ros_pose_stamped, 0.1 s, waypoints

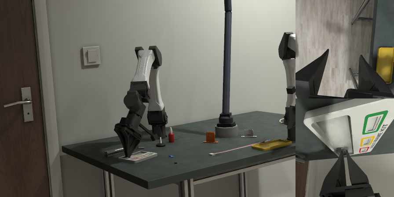R 453 -285 821, 55 -22 -80, 36 93 0, 9. L 358 329 909, 27 -29 -92, -72 -69 0, 75. Camera 2129 468 1256, -92 -36 -12, -36 93 -7
right_pose: {position: {x: 0.4533, y: -0.2845, z: 0.8205}, orientation: {x: 0.176, y: 0.933, z: -0.057, w: 0.308}}
right_gripper: {position: 0.0088}
left_pose: {position: {x: 0.3579, y: 0.3292, z: 0.9094}, orientation: {x: 0.901, y: -0.384, z: 0.185, w: 0.080}}
left_gripper: {position: 0.0750}

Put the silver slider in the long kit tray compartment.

right_pose: {position: {x: 0.4556, y: -0.2837, z: 0.8207}, orientation: {x: 0.176, y: 0.933, z: -0.057, w: 0.308}}
right_gripper: {position: 0.0039}
